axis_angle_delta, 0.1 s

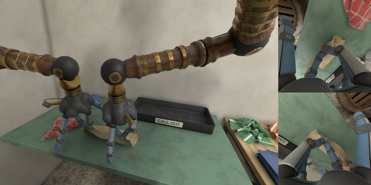R 404 -23 112, 23 -1 -97, -1 100 -1, 0, tips 0 -9 180, 116 0 177, 0 9 180, -116 0 177. L 409 159 103, 23 1 -97, 28 96 7, 0, tips 0 9 179, 127 0 172, -1 -10 179, -129 0 171. Base. Camera -42 -196 485, 90 22 -36, 26 -96 6

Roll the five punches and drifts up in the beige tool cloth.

right position: 1.4 0.1 0.8; rotation: 0.04 -1.00 -0.01 1.7; thumb: 0.0 1.5 -0.9; index: 0.0 0.0 0.0; middle: 0.0 -2.1 -1.3; ring: 0.0 0.0 0.0
left position: 1.3 0.0 0.8; rotation: -0.16 -0.94 0.30 2.3; thumb: 0.0 -1.3 -0.7; index: 0.2 0.0 -0.1; middle: 0.1 1.8 -1.1; ring: 0.0 0.0 -0.1
base: 0.0 0.0 0.0
